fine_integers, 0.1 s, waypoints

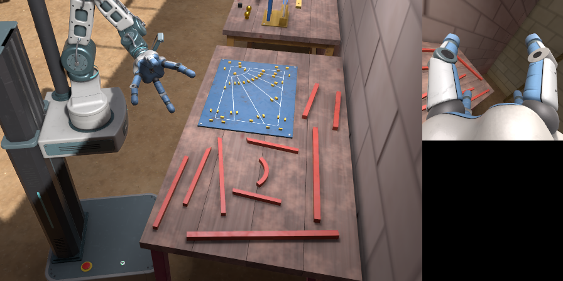R 322 -152 315, 34 -94 -7, -92 -31 -23, 160, tips 0 -93 158, 93 0 158, 0 93 158, -93 0 158. Base. Camera 346 -1156 980, 9 74 -66, 99 -12 0
32199,-15186,31518,14306,-12743,15708,16040,0,-9328,15755,9312,0,15762,0,9313,15761,-9312,0,15762,0,0,0

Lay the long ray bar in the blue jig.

32473,-15204,31471,14314,-12730,15676,16040,0,-9326,15756,9309,0,15763,0,9309,15763,-9309,0,15763,5738,0,0
